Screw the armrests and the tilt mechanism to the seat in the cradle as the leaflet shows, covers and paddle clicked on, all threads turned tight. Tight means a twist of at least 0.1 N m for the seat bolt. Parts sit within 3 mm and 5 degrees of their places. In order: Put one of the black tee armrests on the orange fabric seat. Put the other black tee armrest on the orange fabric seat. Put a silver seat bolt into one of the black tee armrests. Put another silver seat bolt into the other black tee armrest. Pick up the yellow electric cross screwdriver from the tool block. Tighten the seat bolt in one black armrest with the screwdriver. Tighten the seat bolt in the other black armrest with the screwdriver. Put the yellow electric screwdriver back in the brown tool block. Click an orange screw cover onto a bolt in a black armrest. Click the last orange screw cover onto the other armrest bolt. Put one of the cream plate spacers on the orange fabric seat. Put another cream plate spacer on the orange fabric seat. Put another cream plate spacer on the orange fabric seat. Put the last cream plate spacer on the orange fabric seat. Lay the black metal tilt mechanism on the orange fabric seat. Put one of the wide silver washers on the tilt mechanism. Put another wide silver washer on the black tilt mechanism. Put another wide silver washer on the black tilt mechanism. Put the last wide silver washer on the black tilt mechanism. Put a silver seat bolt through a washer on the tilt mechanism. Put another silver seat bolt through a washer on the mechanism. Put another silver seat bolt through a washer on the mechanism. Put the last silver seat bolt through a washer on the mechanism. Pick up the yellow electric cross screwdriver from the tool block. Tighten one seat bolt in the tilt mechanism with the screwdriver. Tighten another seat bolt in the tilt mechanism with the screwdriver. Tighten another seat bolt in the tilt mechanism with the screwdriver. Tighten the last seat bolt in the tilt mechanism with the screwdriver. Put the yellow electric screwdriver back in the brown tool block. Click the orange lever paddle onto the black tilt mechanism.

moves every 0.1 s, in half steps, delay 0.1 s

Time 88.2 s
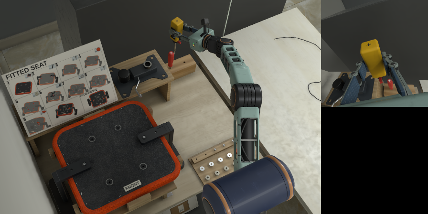C557 R534858581438537569575502567041e584799452

R547566569502516501500
R542576562502518501500
R535586552503518499500
R527592541500518500500
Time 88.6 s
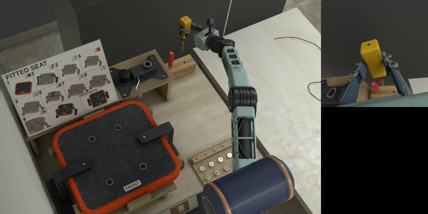C557 R544872596446537576582502557041e585817460

R517590526500516500500
R507580512502514501500
R505558504
R502538501
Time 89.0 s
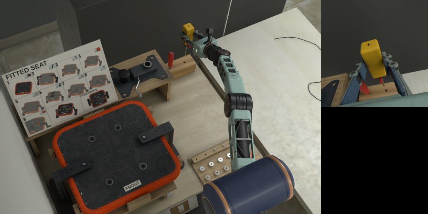C557 R548892603455536582588501548041e585833464

R499516497
hold
hold
hold
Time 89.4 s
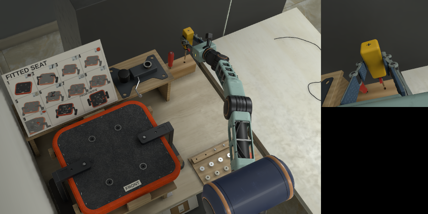C557 R549897603456536582588501547041e586837465

hold
hold
hold
R500496500
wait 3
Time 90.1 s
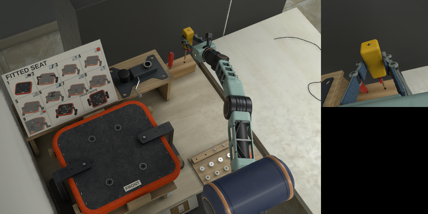C557 R549897603456536582588501547041e585837465

R499512497
R499524497503500499500
R500526500
R500518500
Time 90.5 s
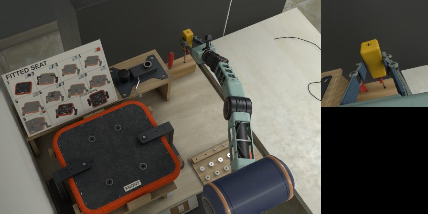C557 R548901602456536582588500547041e586838465

R501516498
R501524498
R500542500
R498558499
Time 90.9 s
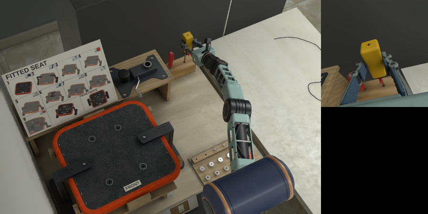C557 R549906602456536582588500547041e586843465

R498554499
R500540500
R501524498
R501514498
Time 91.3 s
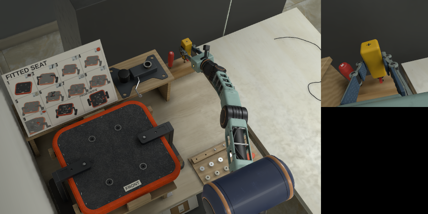C557 R548917602456536582588500547041e585854465

hold
R500500500
hold
hold
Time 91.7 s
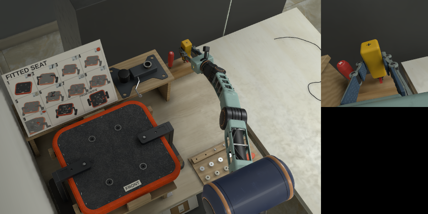C557 R548918602456536582588500547041e585857465

R500500500500500500525
hold
hold
R501502498
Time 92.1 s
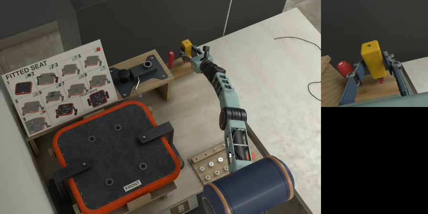C557 R548918602456536582588500547058e584857465

hold
hold
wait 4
R500502500
hold
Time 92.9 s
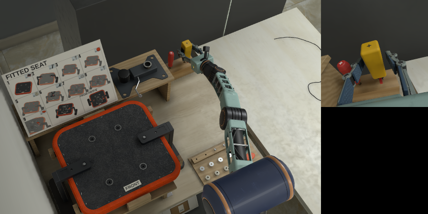C557 R548918602456536582588500547066e585857465

hold
hold
R514494484
R523484465
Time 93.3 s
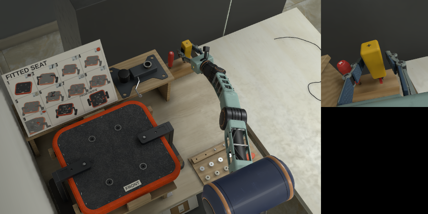C557 R548919602456536582588500547066e585857465

R532468442497498501500
R536466424493494497500e539374487
R543470412486488491500
R544480406477484487500
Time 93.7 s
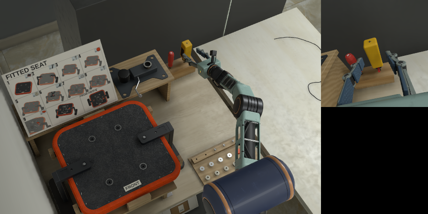C557 R556913588455539580587500549066e594835464

R548494403474480485500
R545504404474480485500
R546512402475480484500
R546516402475480482500
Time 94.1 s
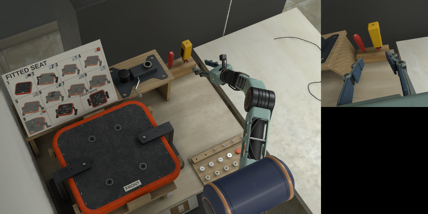C557 R566912568451557566580500560066e600814458

R548520403474480479500
R548520403474478479500
R545522404476480480500
R546524402477480478500
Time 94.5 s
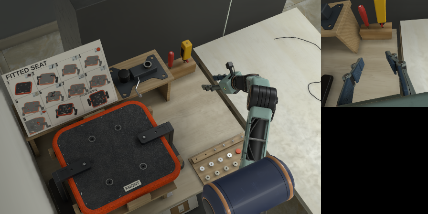C557 R577915547452574548570500571066e599803453

R545526404479480479500
R546528407480480477500
R547530405481480475500
R547530405481480475500
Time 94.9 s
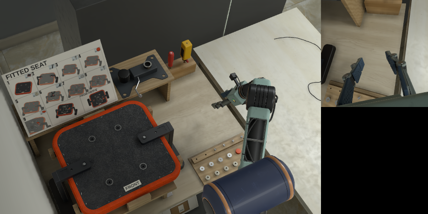C557 R587921526460586530560499580066e596797450

R546532407481480475500
R547534409481480474500
R545536409484482473500
R545538409486482473500
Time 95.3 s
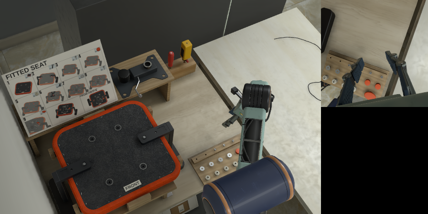C557 R597928507474595515547500588066e592794448

R544540410486480473500
R544544415486480473500
R536548428488484474500
R527550447491486478500
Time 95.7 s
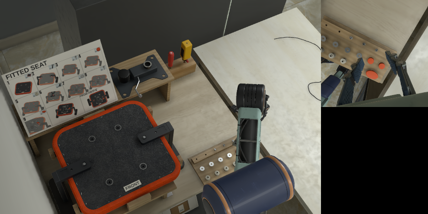C557 R607937488491600503535500594066e587793448

R514542469495492487500
R506532487496496494500
R503518495
R500506500
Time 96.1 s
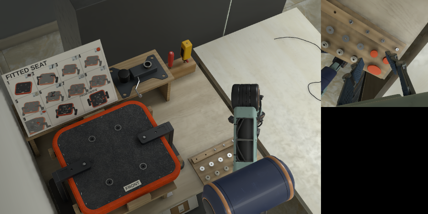C557 R610946482500600499529501596066e584798451

hold
hold
R498518499501500498472
R496534498
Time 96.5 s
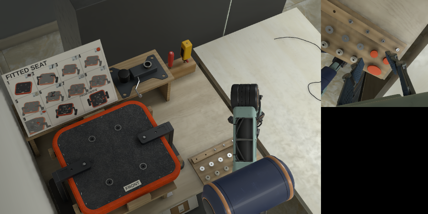C557 R610946482500600500529500596066e583799452

R498536499
R499528502
R498520499
R496520494496500503500
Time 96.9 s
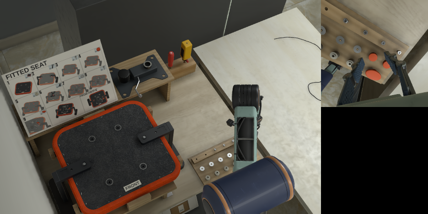C557 R610952483501600502529498596061e585803454

hold
hold
hold
hold
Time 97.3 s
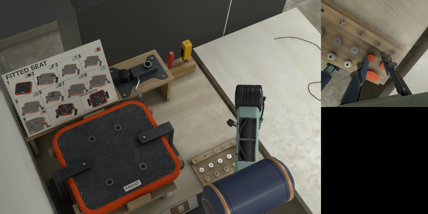C557 R610952483501600504529496596039e588802454

hold
R494500489
R494480489
R499466497
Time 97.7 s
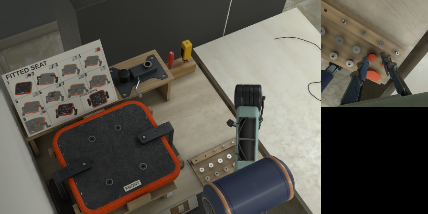C557 R609951482500600501529499596038e587802453

R501466498
R500480500
hold
hold
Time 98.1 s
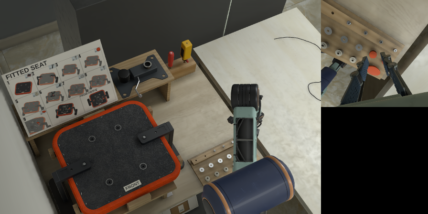C557 R609945482500600500529500596038e583798451

hold
R500518496
R499536493
R499540493
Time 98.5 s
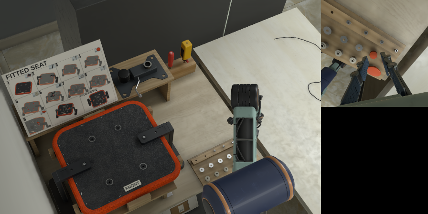C557 R609948481500600500529500596038e584799452

R499532497
R498522499
R500512500
hold
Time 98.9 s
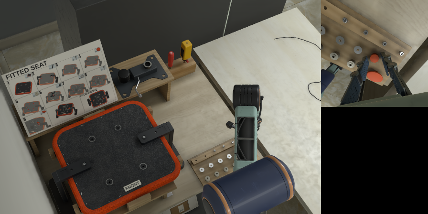C557 R609954481500600500529500596038e586804455

hold
hold
R500502500500500500474
hold
hold
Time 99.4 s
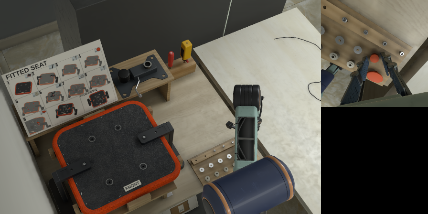C557 R609955480500600500529500596038e587804455

hold
hold
hold
hold
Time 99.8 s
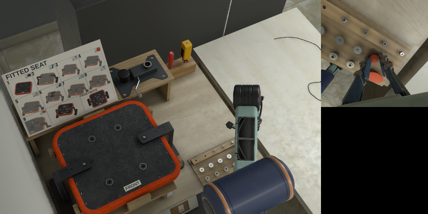C557 R609955480500600500529500596025e587804455

hold
R498482499500498500500
R496460500
R487434499498494499500
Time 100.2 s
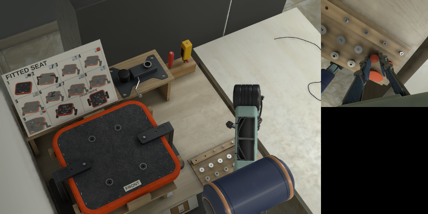C557 R609952480500600500528500596024e586803454

R478418494498490499500
R462410491498488499500
R447412486496488498500
R434416485496488498500
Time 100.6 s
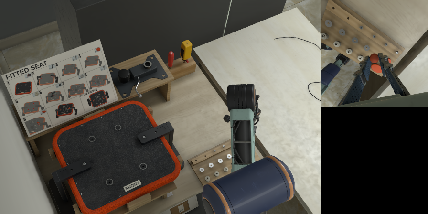C557 R602934479500600500521500598024e578790445

R427426481496488498500
R421432480496488498500
R415436480496488498500
R411444478496490500500
